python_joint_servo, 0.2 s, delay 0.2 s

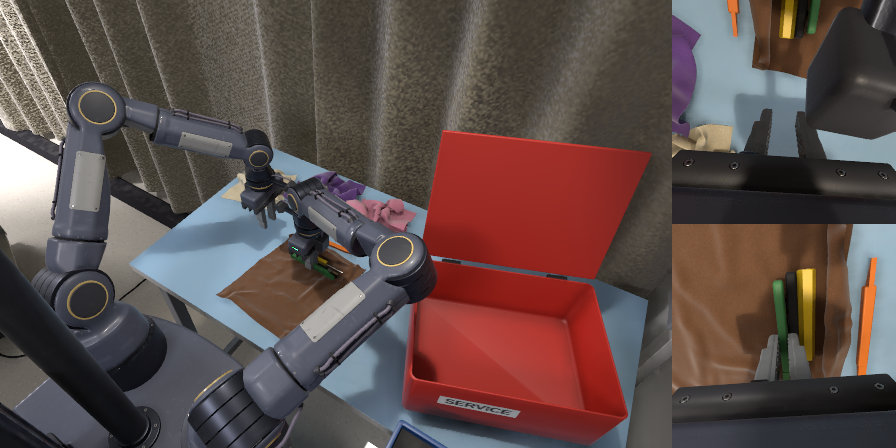R joints 12 66 55 91 -71 76 -23, 483 -28 28, 0 0 -100, 100 0 0, 9. L joints 4 42 24 91 -41 62 -50, 505 125 78, 0 0 -100, -100 -1 0, 26. Torso joints 515. Base. Camera -55 -451 868, 58 38 -72, 55 -84 0
right.servo_j([0.206, 1.150, 0.968, 1.587, -1.238, 1.334, -0.408])
right.gripper.move(0.009)
left.servo_j([0.063, 0.738, 0.426, 1.587, -0.715, 1.089, -0.876])
left.gripper.move(0.026)
torso.move(0.515)
base.move(0.000, 0.000, 0.000)

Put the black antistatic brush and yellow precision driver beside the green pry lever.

right.servo_j([0.205, 1.152, 0.966, 1.582, -1.238, 1.334, -0.411])
right.gripper.move(0.016)
